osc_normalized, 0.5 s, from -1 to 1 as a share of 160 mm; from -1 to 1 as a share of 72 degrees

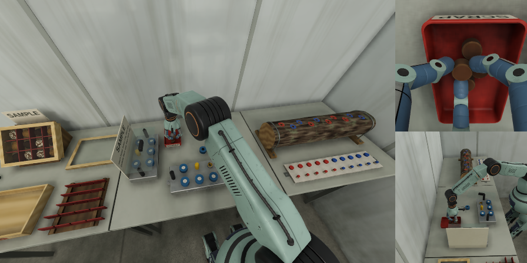R 608 191 855, -1 1 -100, 59 81 0, 20, tips 0 -17 146, 17 9 146, -15 9 146. Base. Camera 48 190 1519, 63 -17 -75, -25 -97 0

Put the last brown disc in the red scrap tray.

[0.000, 0.000, 0.000, 0.000, 0.000, 0.000, 0.59, 0.000, -0.048, 0.007, 0.033, 0.020, 0.007, -0.041, 0.024, 0.008, 0.000, 0.000, 0.000]
